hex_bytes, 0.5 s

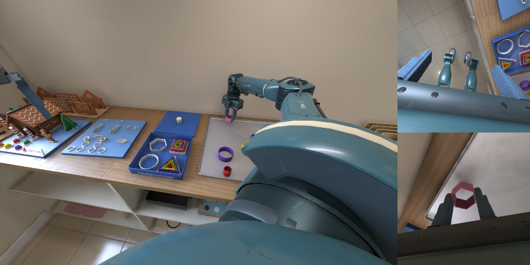R 181 429 650, 1 100 0, 62 0 -79, 38. L -385 157 210, 0 100 0, 70 0 72, 110. Base. Head -46 40. Camera 479, 0 64 76, 100 0 0

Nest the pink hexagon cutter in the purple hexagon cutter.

7C1C966877F9806768B01800800800800800800000800800800800800
